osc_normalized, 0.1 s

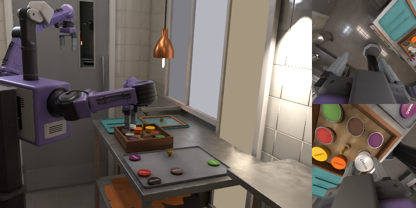R 470 -216 104, 0 0 -100, -99 -17 0, 54. L 499 310 472, 0 0 -100, 0 -100 0, 94. Base. Camera -670 -1158 561, 80 55 -22, 57 -82 4

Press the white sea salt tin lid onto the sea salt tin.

[0.003, 0.002, -0.009, 0.000, 0.000, 0.000, 0.04, 0.000, 0.000, 0.000, 0.000, 0.000, 0.000, -1.00, 0.000, 0.000, 0.000]
